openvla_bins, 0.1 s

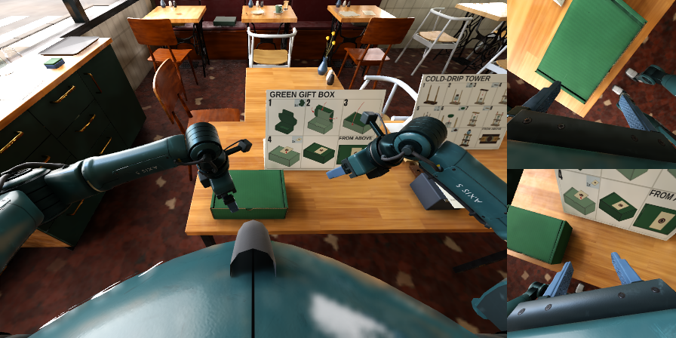R 245 -1 547, -23 25 94, 86 -39 32, 70. L -73 60 556, 11 53 84, 38 76 -53, 108. Base. Head 0 50. Camera 618, 0 -64 -77

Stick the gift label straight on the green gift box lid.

128 128 128 128 128 128 163 120 129 123 130 124 115 250 128 128 128 128 128
